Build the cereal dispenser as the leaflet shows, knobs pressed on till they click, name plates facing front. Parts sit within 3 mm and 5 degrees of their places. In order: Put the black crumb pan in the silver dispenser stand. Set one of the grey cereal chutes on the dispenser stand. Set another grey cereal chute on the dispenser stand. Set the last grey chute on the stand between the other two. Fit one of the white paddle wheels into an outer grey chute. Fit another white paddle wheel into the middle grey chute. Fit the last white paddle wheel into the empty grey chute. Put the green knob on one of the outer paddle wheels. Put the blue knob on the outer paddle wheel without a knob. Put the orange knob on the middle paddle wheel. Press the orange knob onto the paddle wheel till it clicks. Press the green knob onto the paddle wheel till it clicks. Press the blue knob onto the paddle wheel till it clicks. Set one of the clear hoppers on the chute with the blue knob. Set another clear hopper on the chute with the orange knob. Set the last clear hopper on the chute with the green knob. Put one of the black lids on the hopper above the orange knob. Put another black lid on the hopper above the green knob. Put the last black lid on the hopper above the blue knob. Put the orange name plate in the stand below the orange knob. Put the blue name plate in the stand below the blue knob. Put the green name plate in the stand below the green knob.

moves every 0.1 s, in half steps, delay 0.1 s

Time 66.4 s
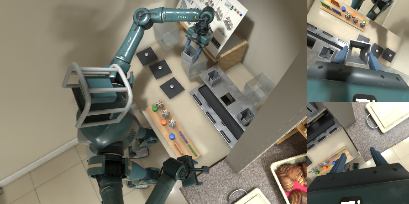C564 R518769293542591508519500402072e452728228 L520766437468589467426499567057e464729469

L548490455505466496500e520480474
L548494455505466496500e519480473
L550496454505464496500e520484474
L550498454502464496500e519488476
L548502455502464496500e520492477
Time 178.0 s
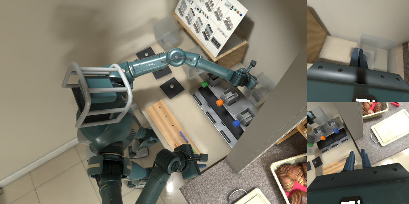C564 R521741299555582515527500404020e451719232 L603804420560572536554498416002e501750425

hold
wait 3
L500496500
L500490500
L499468498
L497444497
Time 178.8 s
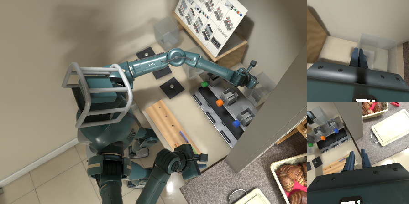C564 R521741299555582515527500404020e451719232 L603803420559572536554499416003e501749425

L492416494
L484400490
L480392489
L477394486
L476396484
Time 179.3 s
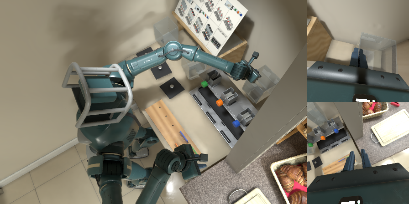C564 R521741299555582515527500404020e451719232 L600781418559572536553499415003e498738427

L474398480500502497500
L472400474
L467404465e478448484
L461416449500500500500
L455430436
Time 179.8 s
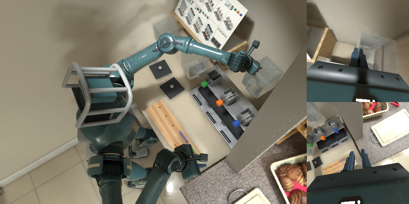C564 R521741299555582515527500404020e451720232 L591752411560571536552499415003e491722424

L451448423500502500500
L449466414
L450484409
L453494406500502500500
L455498412
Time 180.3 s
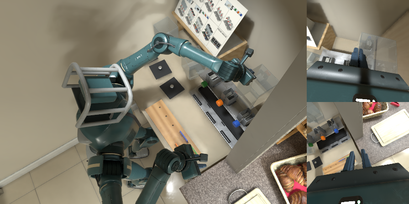C564 R521741299555582515527500404020e451720232 L577742388560572536551500414003e488714416

L459498419
L469498440499500498500
L480498465
L492498485
hold
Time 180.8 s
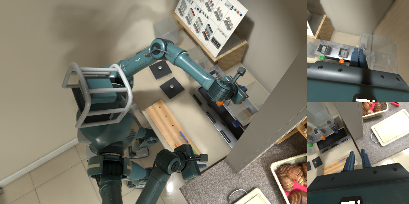C564 R521741299555582515527500404020e451720232 L569742373560571536551500414003e487712409

L500498500
hold
hold
L511500506
L525502513499500498500
L540512518496502498500
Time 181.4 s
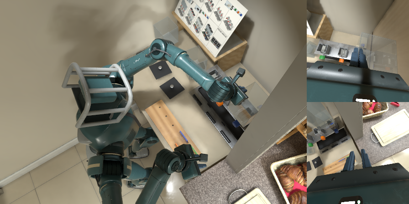C564 R521741299555582515527500404020e451720232 L570742373560571536551500414003e487712409

L544518520
L530518516497500500500
L510514505
L499512498
L499516498
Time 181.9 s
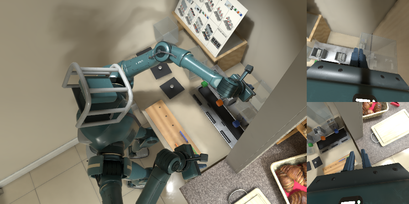C564 R521741299555582515527500404020e451720232 L578747376560572534550498414003e490717409

L499524498
L499530498
L499530498
L502536496
L505536496
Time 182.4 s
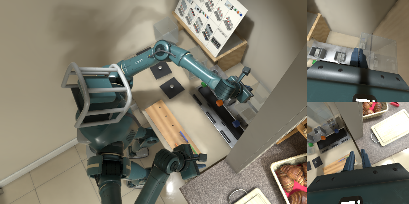C564 R520741299555582515527499404020e451720232 L577749377562571534551497414003e490717411

hold
hold
L505522496
L506506498
L506482498
L497458497
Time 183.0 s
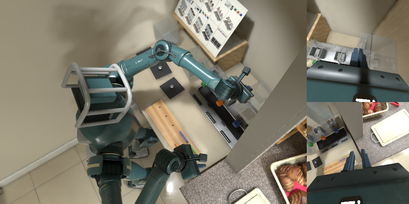C564 R521741299555582515527500404020e451720232 L577749377561571534551497414003e490717410

L475456487
L459478477e481472503
L461494476e484476503
L470498481e489484502
L484498490
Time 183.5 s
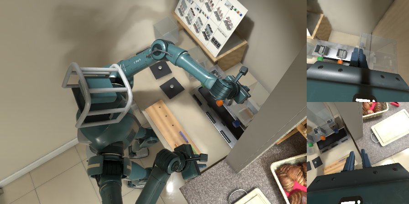C564 R521741299555582515527500404020e451720232 L571743373561572534550498414003e487713409

hold
hold
hold
hold
L510500505
L523502512
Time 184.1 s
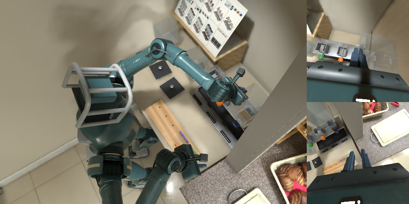C564 R521741299555582515527500404020e451720232 L569743372560572534550498414003e487712409

L538510522
L544516526
L530516516500500497500
L511512504
L497512497
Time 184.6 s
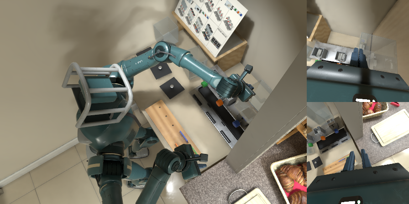C564 R521741299555582515527500404020e451720232 L578746377560572534551498414003e490716408

L497516500
L500524500
L499530498
L497532497
L502536496
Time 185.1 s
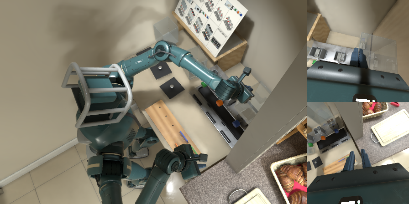C564 R521741299555582515527499404020e451719232 L577749376562571534551497414003e490717411

hold
hold
hold
L506524495
L507508496
L506482498
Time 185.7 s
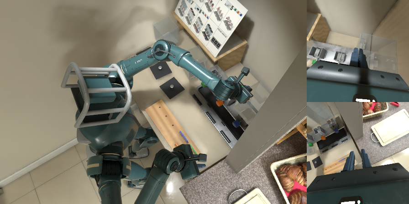C564 R521741299555582515527500404020e451720232 L577749376562571534551497414003e490717410

L499458496
L477456488
L459478477
L461496476
L470498481
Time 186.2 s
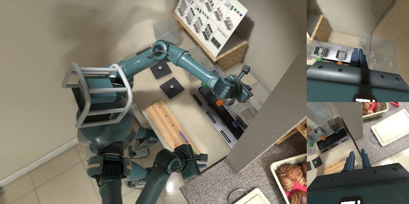C564 R521741299555582515527500404020e451720232 L573743374561572534550498414003e488714409

L482498489
hold
hold
hold
hold
L512500508
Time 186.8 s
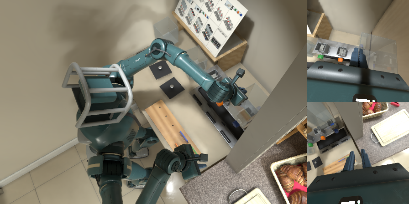C564 R521741299555582515527500404020e451720232 L569743371561572534550498414003e487712409

L524504516
L536512527500500500500
L542520530
L528518520
L509514508
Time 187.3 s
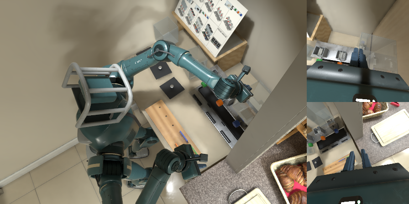C564 R521741299555582515527500404020e451720232 L577746377560572534550499414003e490716409

L499512498
L497516497
L499524498
L499530498
L499526498
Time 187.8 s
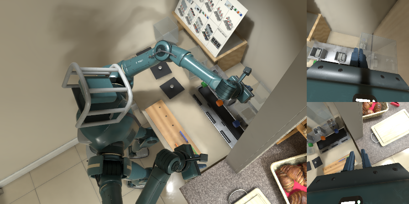C564 R521741299555582515527500404020e451720232 L577751377561572534550499414003e491718411

L499514498
L499506498
L500506500500500503500
hold
hold
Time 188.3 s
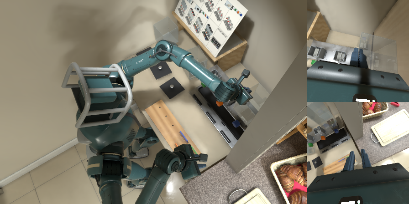C564 R521741299555582515527500404020e451720232 L577753377561571534550498414003e491718411

L500508500500500503512
hold
hold
hold
hold
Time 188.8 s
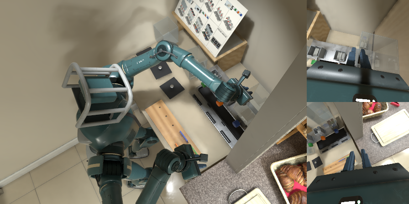C564 R521741299555582515527500404020e451720232 L577754377560572534550499414015e491719411

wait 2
L495492497
L488484492
L476470484
L466460479
L467450481
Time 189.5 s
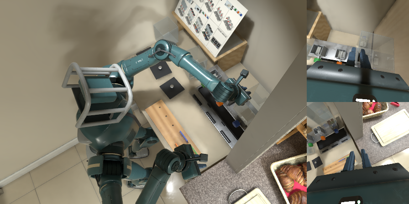C564 R521741299555582515527500404020e451720232 L572748374560572534550499414015e489715411

L475444487
L493440495
L505442503
L511456506
L507472505
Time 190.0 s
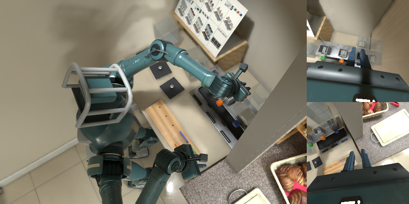C564 R521741299555582515527500404020e451720232 L571734373560572534550499414015e486711406

L504488502
hold
hold
hold
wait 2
B499496505
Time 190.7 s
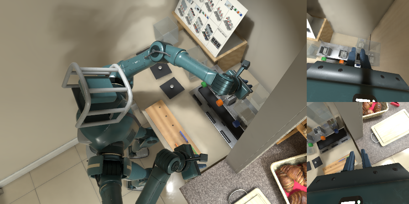C564 R521741299555582515527500404020e451720232 L571732373560572534550499414015e486711405

B498489512
B496482520
B495476527
B495471533
B494468537
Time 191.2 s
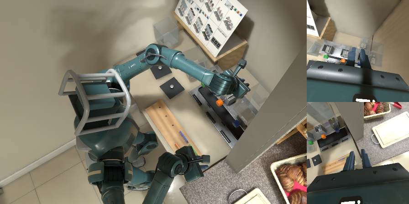C564 R523741298554582519533499406020e456720227 L568732375558572538556499417015e482711402

B494467538
B494467538
B494469535
L501500502 B495473531
B496478525
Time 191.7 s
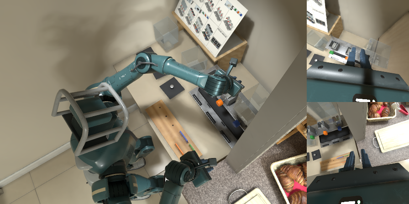C564 R527741296551582526546500411020e471720217 L561732379552572546567499426015e471711394

B497484518
B498492510
hold
hold
hold
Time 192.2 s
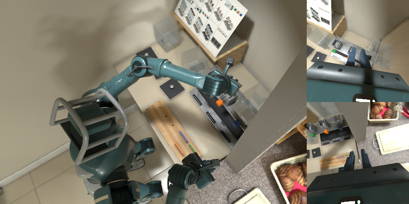C564 R528741296550582528550500414020e477720213 L558732380550572548570499429015e468711390

hold
hold
hold
L495506510500500500511
L488514523
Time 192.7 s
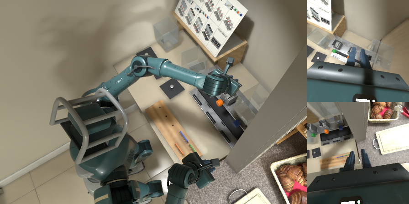C564 R528741295550582528550500414020e477720213 L558732380550572548570499429015e468711390

L478524548498504501500
L470536566497506505500
L464544577495508507500
L462548581495510507500
L459548584497512508500
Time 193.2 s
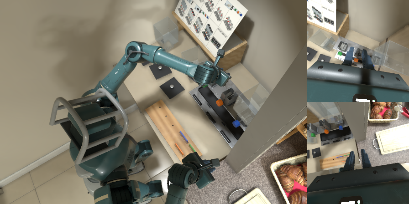C564 R528741295550582528550500414020e477720213 L550742398550575543566500425026e459712413

L459550584497512508500
L460550585497510508500
L460550585495510507500
L459548584495512507500e442532567
L457548585497512508500e441534560
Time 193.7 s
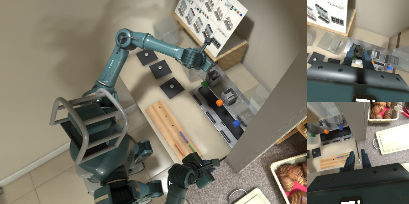C564 R528741295550582528550500414020e477720213 L539756421549579535557501418026e444721434

L457548585498512507500e442538556
L459550584497512505500
L459550584495512507500
L459550584495510507500
L460550582497510505500
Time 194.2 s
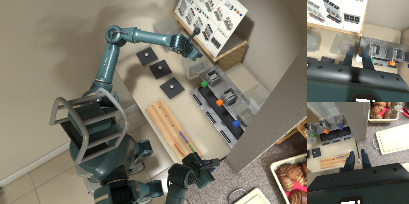C564 R528741295550582528550500414020e477720213 L529767442548583528548501412026e432730445

L459550581497512505500
L459554581497512505500
L462558578497512505500
L467562569497510505500e465530512
L472560553497508503500e473522508
